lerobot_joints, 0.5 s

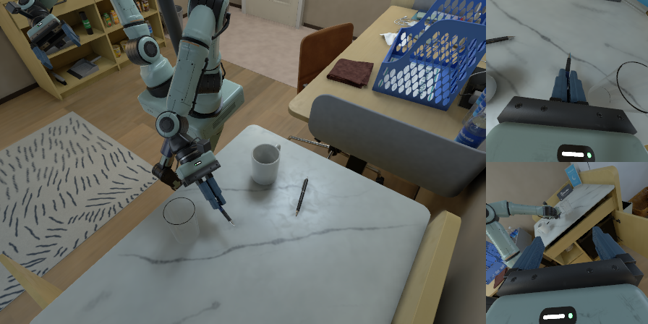R joints -7 -17 -9 122 60 66 95, 264 -74 263, 24 94 -25, 86 -33 -39, 94. L joints 48 2 25 120 79 -49 124, 294 532 64, 21 78 -58, 97 -26 0, 9. Torso joints 276. Camera 554 823 653, -52 -41 -75, -61 79 -2
{"right_j1.pos": -7.3, "right_j2.pos": -17.3, "right_j3.pos": -8.6, "right_j4.pos": 122.2, "right_j5.pos": 59.7, "right_j6.pos": 66.4, "right_j7.pos": 94.5, "right_grip.pos": 100, "left_j1.pos": 48.1, "left_j2.pos": 2.2, "left_j3.pos": 25.2, "left_j4.pos": 120.4, "left_j5.pos": 78.9, "left_j6.pos": -48.9, "left_j7.pos": 123.8, "left_grip.pos": 9, "t1.pos": 276.3}

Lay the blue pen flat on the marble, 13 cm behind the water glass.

{"right_j1.pos": -7.3, "right_j2.pos": -17.2, "right_j3.pos": -8.6, "right_j4.pos": 122.2, "right_j5.pos": 59.7, "right_j6.pos": 66.4, "right_j7.pos": 94.5, "right_grip.pos": 100, "left_j1.pos": 55.1, "left_j2.pos": -0.3, "left_j3.pos": 17.5, "left_j4.pos": 115.4, "left_j5.pos": 74.1, "left_j6.pos": -19.3, "left_j7.pos": 109.5, "left_grip.pos": 0, "t1.pos": 276.3}
